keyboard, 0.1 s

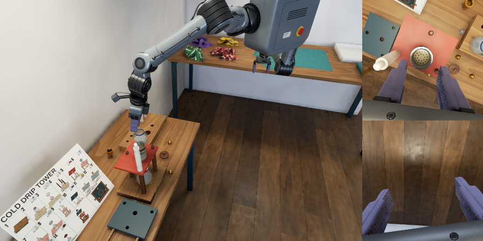R 611 853 1687, 0 100 0, -100 0 4, 94. L -201 640 777, -21 98 1, 6 1 100, 46. Base. Camera 1763, -1 62 78, 100 1 0

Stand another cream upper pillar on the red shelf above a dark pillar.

L> a4 f6 w21 e2 l1
